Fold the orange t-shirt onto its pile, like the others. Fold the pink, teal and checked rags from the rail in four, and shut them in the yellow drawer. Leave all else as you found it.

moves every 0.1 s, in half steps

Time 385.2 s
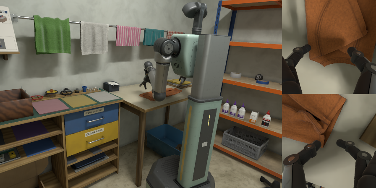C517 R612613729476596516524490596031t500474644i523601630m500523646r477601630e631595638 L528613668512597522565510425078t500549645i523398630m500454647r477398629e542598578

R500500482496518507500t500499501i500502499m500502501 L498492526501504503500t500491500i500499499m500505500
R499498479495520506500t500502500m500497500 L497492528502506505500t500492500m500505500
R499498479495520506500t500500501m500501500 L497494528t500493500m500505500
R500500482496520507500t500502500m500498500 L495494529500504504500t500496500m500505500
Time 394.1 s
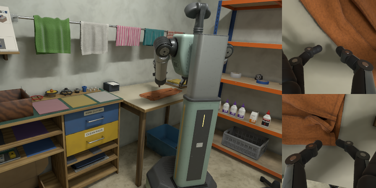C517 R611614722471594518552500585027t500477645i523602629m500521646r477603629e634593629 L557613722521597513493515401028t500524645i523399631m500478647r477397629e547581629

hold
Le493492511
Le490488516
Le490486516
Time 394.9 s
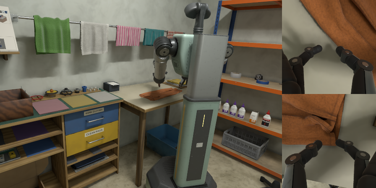C517 R611614722471594518552500585027t500477645i523602629m500521646r477603629e634593629 L557613722521597513493515401028t500524645i523399631m500478647r477397629e545578632

hold
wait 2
Re512500509
hold
Re512498509
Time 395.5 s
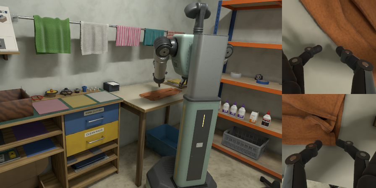C517 R611614722471594518552500585027t500477645i523602629m500521646r477603629e636594629 L557613722521597513493515401028t500524645i523399631m500478647r477397629e545578632

hold
hold
hold
B500500496
B500500484
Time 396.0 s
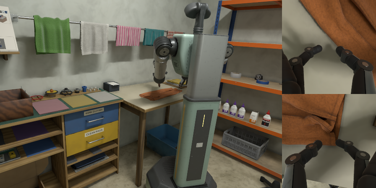C517 R612614722471594518552500585027t500477645i523602629m500521646r477603629e637593630 L557613722521597513493515401028t500524645i523399631m500478647r477397629e545578633

B500500467
B500500451
B500500441
B500500434
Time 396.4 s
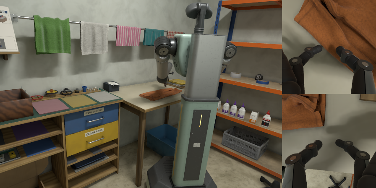C517 R631614719474594522563500578027t500477645i523602629m500521646r477603629e645593624 L578613726522597510480515403028t500524645i523399631m500478647r477397629e554578639

B500500434
B500500439
B500500449
B500500465
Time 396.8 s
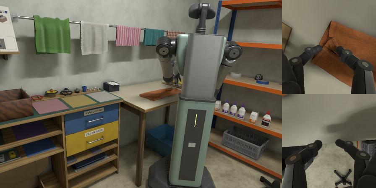C517 R658614711478594526576500565027t500477645i523602629m500521646r477603629e654593616 L606613728523597506462515408028t500524645i523399631m500478647r477397629e567578647

L496498498 B500500481
hold
hold
hold
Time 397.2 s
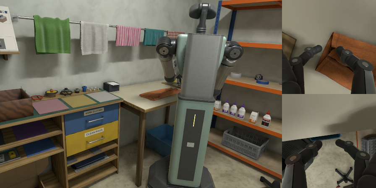C517 R662614709479594527578500562027t500477645i523602629m500521646r477603629e655593614 L611613728524597505459515410028t500524645i523399631m500478647r477397629e569578648

hold
hold
hold
Re515498506
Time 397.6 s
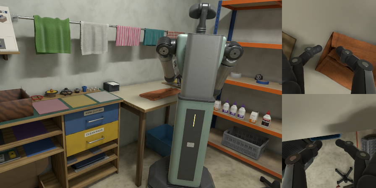C517 R662614709479594527578500562027t500477645i523602629m500521646r477603629e655593614 L611613728524597505460515410028t500524645i523399631m500478647r477397629e569578648

Re530498510
Re536496514
R498498498e534494516
R498496500e534492518
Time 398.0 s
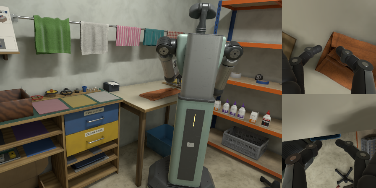C517 R662614709479594527578500562027t500476645i523602629m500521646r477603629e662593615 L611613728524597505460515410028t500524645i523399631m500478647r477397629e569578648

Re537490520
Re539488519
Re537486520
R498496498e539486521
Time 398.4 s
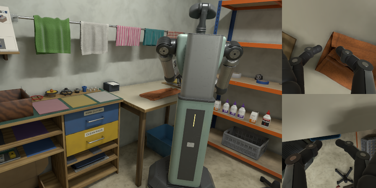C517 R662614709479594527578500562027t500476645i523602629m500521646r477603629e671591619 L611613728524597505460515410028t500524645i523399631m500478647r477397629e569578648

Re535486522
R498498498
hold
hold
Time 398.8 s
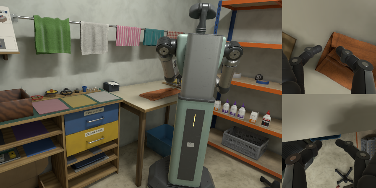C517 R662614709479594527578500562027t500476645i523602629m500521646r477603629e676589621 L611613728524597505460515410028t500524645i523399631m500478647r477397629e569578648

hold
B500500504
B500500517
B500500534
B500500545
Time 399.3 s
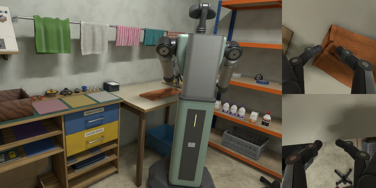C517 R656614712477594526575500566027t500476645i523602629m500521646r477603629e673589625 L604613728523597506464515408028t500524645i523399631m500478647r477397629e566578646

B500500543
B500500529
hold
hold
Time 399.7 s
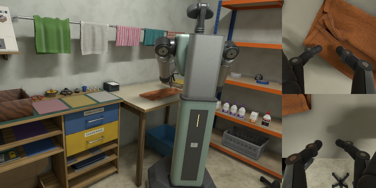C517 R642614716476594523569500573027t500476645i523602629m500521646r477603629e668589631 L589613727523597508473515405028t500524645i523399631m500478647r477397629e559578643

hold
hold
hold
R486496500500498500500e482502502 L498498504498504500500
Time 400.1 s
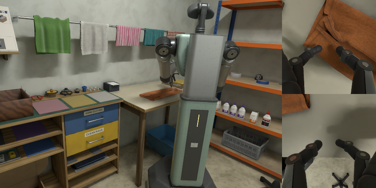C517 R643614716475594524569500572027t500476645i523602629m500521646r477603629e668589631 L590613727523597508472515405028t500524645i523399631m500478647r477397629e559578643

R474496502500496500500e466502499 L500496512496506500500
R462496505500492500500e458502501 L500494518494508498500
R454494507500490500500e456500505 L500494520494512498500
R450494507500490500500e460496509 L500494522492512498500
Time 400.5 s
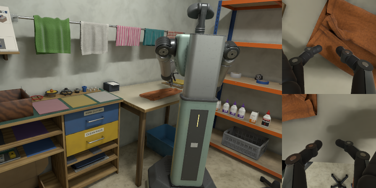C517 R635613717474594522565500576027t500476645i523602629m500521646r477603629e661590631 L590613731524597503466511407028t500524645i523399631m500478647r477397629e562573647

R450494507502492500500e466492511 L500494522492512498500
R450494505502490500500e468490514 L500494524492512498500
R450494505500490500500e466490513 L500494524494512498500
R452494507500492500500e464488513 L500492522494512498500
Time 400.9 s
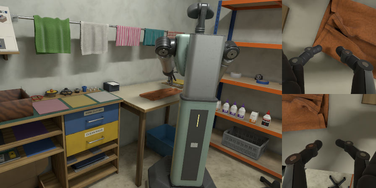C517 R626613719473594521560500580027t500476645i523602629m500521646r477603629e654588633 L590612736525597495459506409028t500524645i523399631m500478647r477397629e565564655

R452494507500492500500e466488513 L500494520492512500500
R454494505502490500500e466488513 L502494520494512500500
R460494505502492500500 L502494516494510498500
R468494504500494500500 L500494512496508498500
